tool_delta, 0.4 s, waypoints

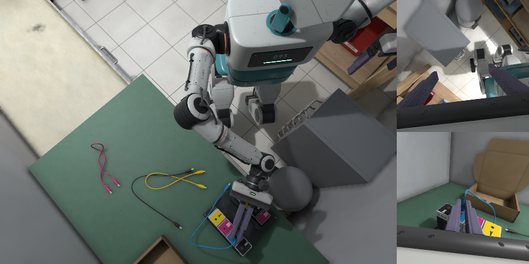R 123 909 -112, -35 21 -91, -93 1 36, 10. L 582 792 432, 0 100 0, -99 0 -13, 128. Base. Camera 1038, 0 97 25, 100 0 0

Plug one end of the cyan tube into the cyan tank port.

R486500503499498500490 L499500500 B500500500
